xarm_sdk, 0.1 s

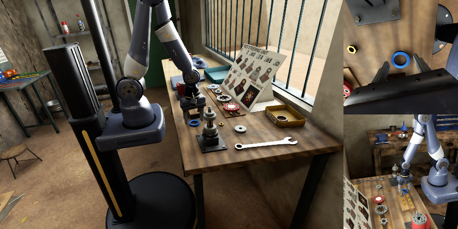R 320 -15 26, -1 0 -100, -99 -16 1, 68. Base. Camera 194 -766 491, 3 87 -48, 99 -10 -12
arm.set_servo_cartesian([319.9, -15.0, 25.7, 179.6, 0.2, -80.7])
arm.set_gripper_position(525)
base.move(0.0, 0.0, 0.0)

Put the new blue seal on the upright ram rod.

arm.set_servo_cartesian([320.3, -14.6, 16.4, 179.7, 0.2, -80.7])
base.move(0.1, -0.1, 0.0)
